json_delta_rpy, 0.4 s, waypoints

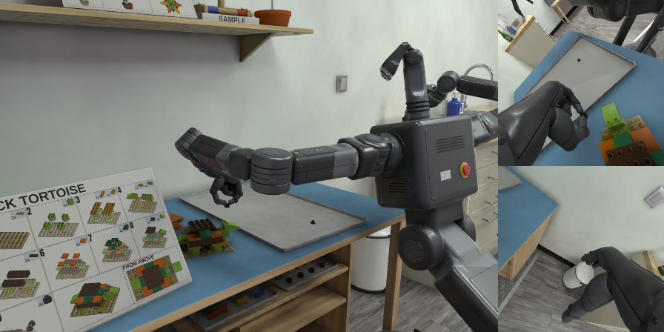R 320 -387 1003, 0 0 -100, 100 0 0, 96, tips 15 -12 123, 21 106 124, 4 106 125, -13 107 122, -28 104 102. L 356 500 847, 1 0 -100, 13 99 0, 0, tips 18 -34 107, 19 -54 108, 7 -45 63, -10 -43 56, -22 -42 51. Base. Camera -657 1149 1254, 79 -57 -23, -58 -81 0

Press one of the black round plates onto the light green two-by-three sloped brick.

{"right": {"position": {"x": 0.1, "y": 0.0, "z": 0.0}, "rotation": {"roll": 0.0, "pitch": 0.1, "yaw": 0.0}}, "left": {"position": {"x": -30.8, "y": 23.1, "z": -18.0}, "rotation": {"roll": 0.2, "pitch": 0.4, "yaw": -6.7}, "thumb": {"thumb_x": 0.4, "thumb_y": -7.5, "thumb_z": -4.0}, "index": {"index_x": 1.2, "index_y": 7.4, "index_z": -4.4}, "middle": {"middle_x": 0.0, "middle_y": 0.0, "middle_z": -0.1}, "ring": {"ring_x": -0.1, "ring_y": 0.7, "ring_z": 0.4}, "little": {"little_x": 0.3, "little_y": 0.0, "little_z": 0.0}}}
